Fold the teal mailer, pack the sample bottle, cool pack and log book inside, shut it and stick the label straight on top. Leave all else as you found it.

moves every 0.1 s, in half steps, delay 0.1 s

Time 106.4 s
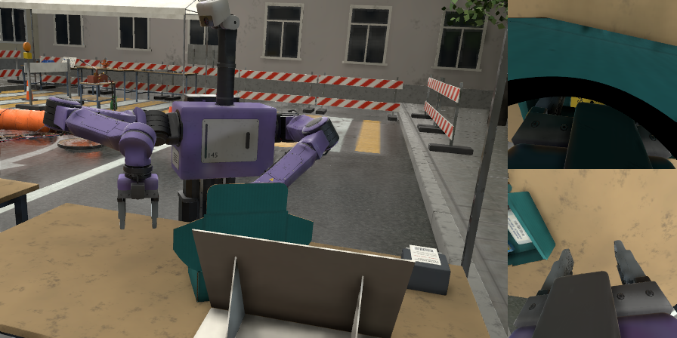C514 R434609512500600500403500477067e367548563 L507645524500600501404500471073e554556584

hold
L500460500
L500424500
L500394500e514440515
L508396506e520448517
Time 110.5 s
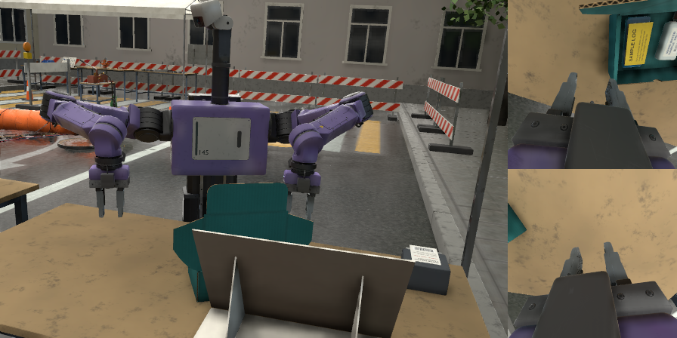C514 R414608525502600499403502476036e356546585 L537608536494600493400495503036e586538609

R601466430494402491500e574488430 L535486449452584532500e551576545
R598466431494402488500e577496432 L531484451450586530500e537574537
R597466429493402490500e583500437 L528482451451586529500e523566519
R598466431493402490500e589506439 L530482455450586530500
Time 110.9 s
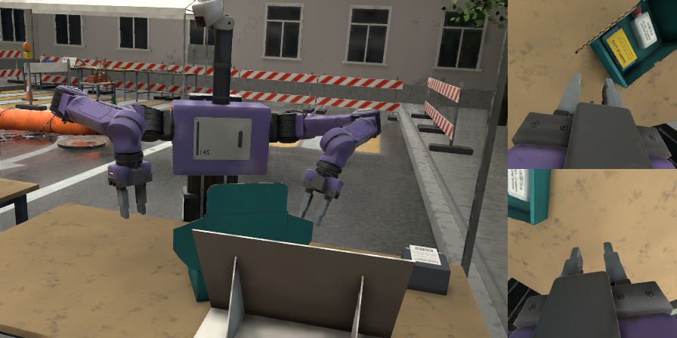C514 R430602514507600499428504431036e369542572 L543606528470592476414484549036e596551617

R600468432493402490500e598512441 L532482456452584532500
R600470432493404490500e607516445 L531484461453580530500
R597478432493406490500e620522449 L519488474467556521500
R589488436493412490500e622528458 L507494488483528510500
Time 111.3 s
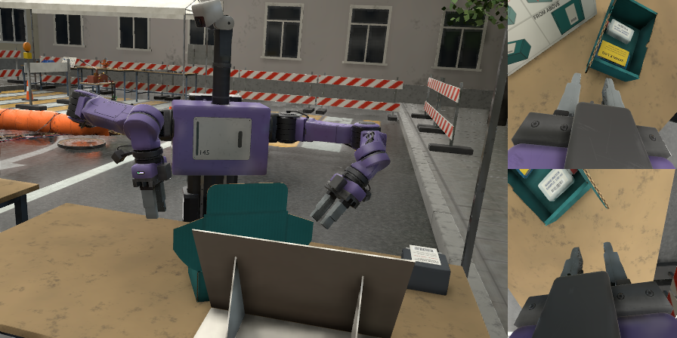C514 R450595500514599502488504401036e386543562 L549603519437574477460494591036e596562615

R561496458495440494500
R529498481495470496500
hold
hold
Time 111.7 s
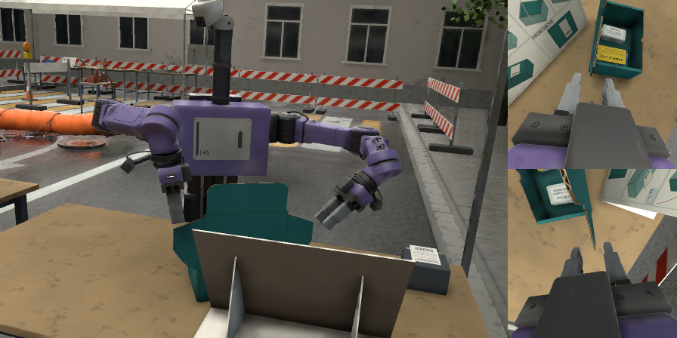C514 R462594491516599505528501404036e404547556 L550602517431569480471500596036e594564613

hold
hold
hold
R504524501 L482518494
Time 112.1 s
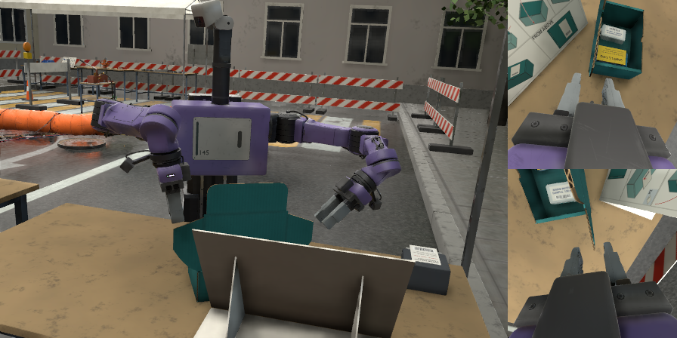C514 R462594491516599505529500404036e403547556 L550602517431569479471500596036e594564613

R508552503 L462536487
R510574503 L446552483
R510574500 L449552482
R507550500 L467536488
